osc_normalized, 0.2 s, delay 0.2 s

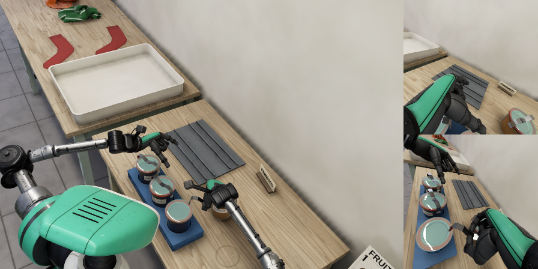R 495 20 166, -13 21 -97, 84 54 1, 2, tips 18 33 107, 19 56 108, 7 45 63, -10 42 57, -22 42 52. L 554 241 198, 39 -67 -64, -86 -51 1, 71, tips 15 12 123, 15 -105 123, 6 -44 74, -9 -40 66, -21 -39 60. Base. Camera -116 -463 1186, 56 48 -68, 68 -73 5

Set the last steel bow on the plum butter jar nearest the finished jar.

[-0.099, 0.119, -0.037, 0.004, -0.004, -0.075, 1.00, 0.000, 0.000, 0.000, 0.000, 0.000, 0.000, 0.000, 0.000, 0.000, 0.000, 0.000, 0.000, 0.004, -0.006, 0.005, 0.000, 0.000, 0.000, 0.000, 0.000, 0.000, -0.48, 0.000, 0.000, 0.000, 0.000, 0.000, 0.000, 0.000, 0.000, 0.000, 0.000, 0.000, 0.000, 0.000, 0.000, 0.000, 0.000, 0.000, 0.000]
